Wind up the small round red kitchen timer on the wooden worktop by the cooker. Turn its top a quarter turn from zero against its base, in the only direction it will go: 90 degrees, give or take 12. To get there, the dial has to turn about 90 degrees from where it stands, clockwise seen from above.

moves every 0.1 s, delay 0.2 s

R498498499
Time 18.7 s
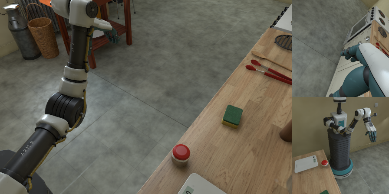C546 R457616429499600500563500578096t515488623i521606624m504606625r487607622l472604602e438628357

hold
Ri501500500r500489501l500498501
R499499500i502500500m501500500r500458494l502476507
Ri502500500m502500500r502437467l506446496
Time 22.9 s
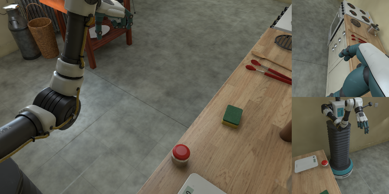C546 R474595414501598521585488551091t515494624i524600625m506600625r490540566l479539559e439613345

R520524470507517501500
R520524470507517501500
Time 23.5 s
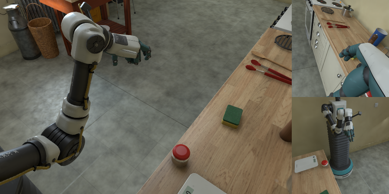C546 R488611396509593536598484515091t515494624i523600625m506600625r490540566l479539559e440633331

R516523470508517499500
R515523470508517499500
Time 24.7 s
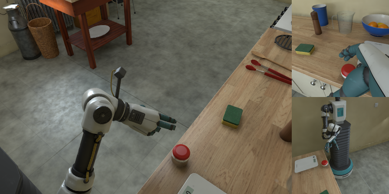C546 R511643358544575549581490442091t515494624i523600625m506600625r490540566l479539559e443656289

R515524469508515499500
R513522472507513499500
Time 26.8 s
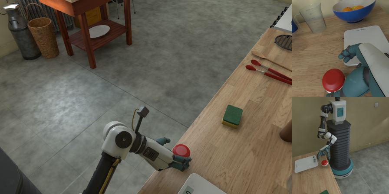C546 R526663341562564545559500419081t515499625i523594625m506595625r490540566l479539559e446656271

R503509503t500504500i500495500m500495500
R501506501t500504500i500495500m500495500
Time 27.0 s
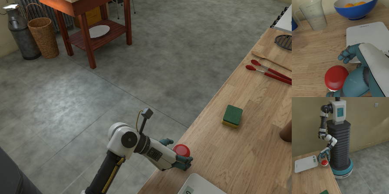C546 R529668344562564545559500419074t515502625i523590625m506590625r490540566l479539559e445656274

Rt500504500i500495500m500495500
Rt500504500i500495500m500495500
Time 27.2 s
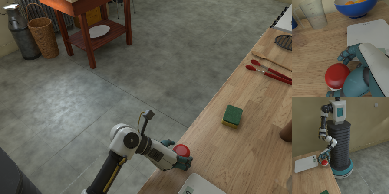C546 R530671345562564545559500419068t515504625i523587625m506587625r490540566l479539559e445656275

Rt500504500i500495500m500495500
Rt500504500i500495500m501500500
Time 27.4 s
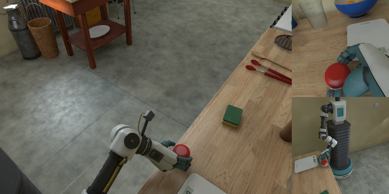C546 R530671345562564545559500419063t515506625i523584625m506584625r490540566l479539559e445656275

Rt500499500i500495500
Rt500506500i500498500m500496500
Rt501519498i499492499m499490498r500500497l500500498
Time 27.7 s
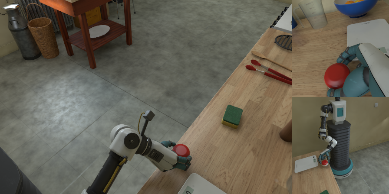C546 R530671345562564545559500419059t515508625i523581625m506583625r490540566l479539559e445656275

Rt502532495i499486498m499484497
Rt502534493i499484497m500484496r500500497l501500497
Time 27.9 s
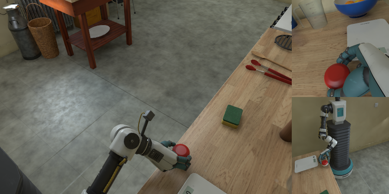C546 R530671345562564545559500419057t515509625i523580626m506582625r490540566l479539559e445656275

Rt502535493i499482497m500482496r500500497
Rr500500497l501500498
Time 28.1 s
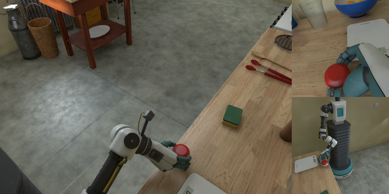C546 R530671345562564545559500419055t515511624i524579625m506581625r490540563l479539557e445656275

Rr500500497l500500498
R499499500r500500497l500500498
R499501501
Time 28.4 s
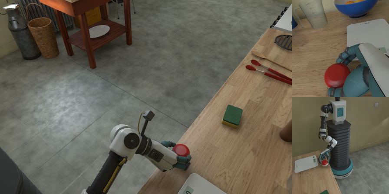C546 R530671345562564545559500419054t515510625i524578625m506581625r490540561l480539555e445656275

R499503501500501500500t503535492r500501497l500501498
R499504501500502500500
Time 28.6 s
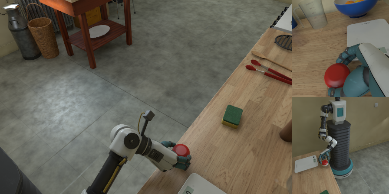C546 R530671345562564545559500419054t515510625i524578625m506580625r491540559l479539554e445656275

R499505501500504501500
R499505501500507501500r499501499l500501499
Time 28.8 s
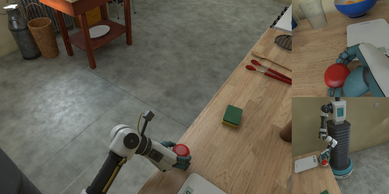C546 R530671345563564545558500419054t516510625i525578625m507581625r491541558l479540553e444656275

R499506501499510501500
R499506502499514501500
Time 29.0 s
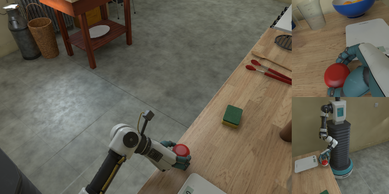C546 R530671345564564544557500418054t516511624i525578625m507581625r491541557l479540552e444657276

R498506502500517501500i497483497r500501499l500501499
R498506502500518501500
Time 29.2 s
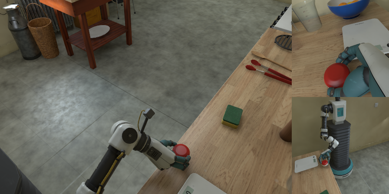C546 R530672345567564537549499413054t517510624i525578625m507580625r490542557l478541552e443657280

R498507502500519502500
R498507502500519502500
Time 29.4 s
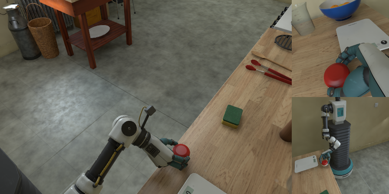C546 R530672345572563529538499407054t517510624i525578625m507580625r490542556l478542551e442657286

R498506502500519502500
R498506502500519501500
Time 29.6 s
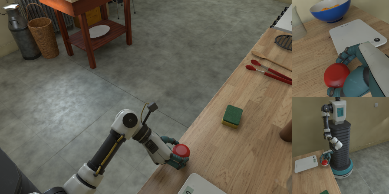C546 R530672345575563519525500403054t517510624i525578625m507580625r490542556l478542551e441655293

R498506502500519501500
R497506502500518502500
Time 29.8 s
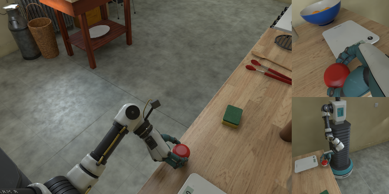C546 R530672345577563509512500401054t517510624i525578625m507580625r490542556l478542551e442653300

R498506501500516502500
R498506500501512502500
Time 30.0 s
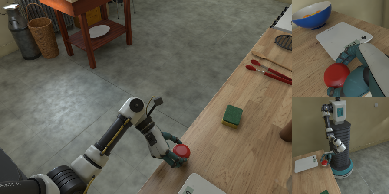C546 R530672345578563499499499400054t517510624i525578625m507580625r490542556l478542551e444650306

R497505500501508501500t500535493r500501500
hold
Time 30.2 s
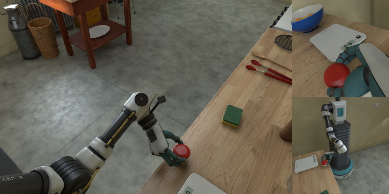C546 R530672345577563492491499400054t517510624i525578625m507580625r490542556l478542551e447646311

hold
R497504499t499527496i498487498m499487497
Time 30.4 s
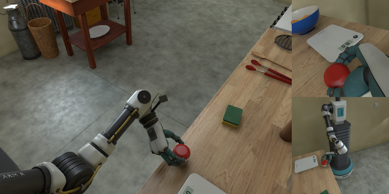C546 R530672345576563487484500401054t517510625i525578625m507580625r490543556l478542551e448644313

R498503499t500509500i499496500m500496500
R498502499t500499500i500501500m500501500
R497500499t500497500i500503500m500503500
R497498498500499502500t500496500i500505500m500505500
